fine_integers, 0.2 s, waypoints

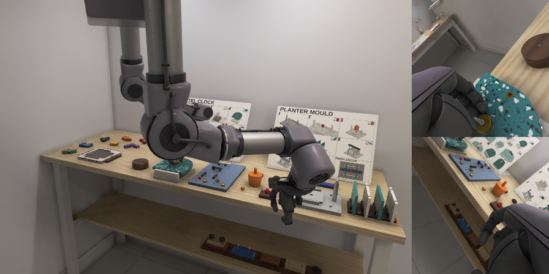R 358 -156 85, -1 2 -100, 30 95 2, 20, tips 15 22 108, 23 71 110, 5 43 74, -11 40 66, -27 38 59. L 222 404 57, 0 0 -100, 91 42 0, 31, tips 15 -24 124, 23 -70 125, 5 -71 125, -11 -40 65, -27 -37 58. Base. Camera -83 -730 511, 34 89 -28, 94 -35 2
35843,-15624,8480,-4713,-30931,-295,2038,1524,2181,10822,2310,7114,10972,500,4325,7385,-1131,4018,6613,-2712,3796,5918,22158,40406,5747,16966,26436,75,3135,1504,-2415,12414,2256,-7018,12530,500,-7082,12517,-1133,-4015,6503,-2702,-3742,5842,0,0,0

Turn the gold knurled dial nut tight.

35815,-15632,8452,-4712,-30930,-293,2033,1509,2159,10804,2325,7095,10964,500,4357,7345,-1133,4018,6623,-2728,3775,5882,22082,40448,5702,11854,29075,23,3677,1474,-1971,12469,2272,-7175,12569,500,-7168,12539,-1138,-4030,6643,-2704,-3747,5857,-3,18,4
